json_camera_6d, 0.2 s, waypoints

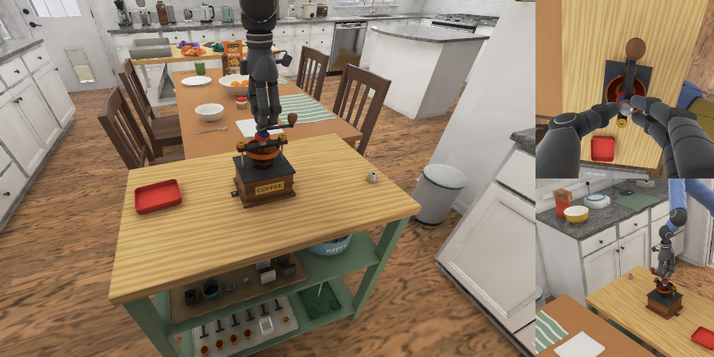R -17 -159 666, 0 79 61, 42 56 -72, 19, tips 0 -21 174, 15 18 176, -15 23 178. Base. Head -3 38. Camera 526, 0 -79 -62
{"arm": {"position": [-0.017, -0.159, 0.666], "rotation": [0.910, -0.258, 0.326, 0.416, 0.555, -0.720], "gripper": 0.019, "thumb": [0.000, -0.021, 0.174], "index": [0.015, 0.018, 0.176], "middle": [-0.015, 0.023, 0.178]}, "base": [0.000, 0.000, 0.000], "head": [-0.044, 0.660]}

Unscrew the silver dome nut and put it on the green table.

{"arm": {"position": [-0.016, -0.159, 0.666], "rotation": [1.000, 0.009, -0.013, -0.016, 0.611, -0.791], "gripper": 0.019, "thumb": [0.000, -0.021, 0.174], "index": [0.015, 0.018, 0.175], "middle": [-0.015, 0.023, 0.178]}, "base": [0.000, 0.000, 0.000], "head": [-0.041, 0.661]}
